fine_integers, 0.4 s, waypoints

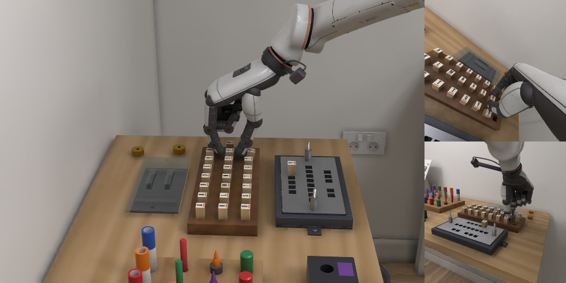R 427 -524 52, 5 -3 -100, 92 -38 6, 7, tips 22 46 177, 22 87 178, 9 62 106, -14 57 94, -30 56 84. Base. Camera 782 586 642, -25 -86 -44, -96 28 -2
42749,-52356,5157,25664,17203,367,660,2178,4647,17700,2224,8686,17828,894,6187,10555,-1433,5730,9361,-3028,5558,8409,0,0,0

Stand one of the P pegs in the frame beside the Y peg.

42731,-52370,5140,25650,17192,360,0,2096,5265,17695,2225,8168,17829,888,6191,10570,-1436,5729,9355,-2986,5577,8373,-20,2,0
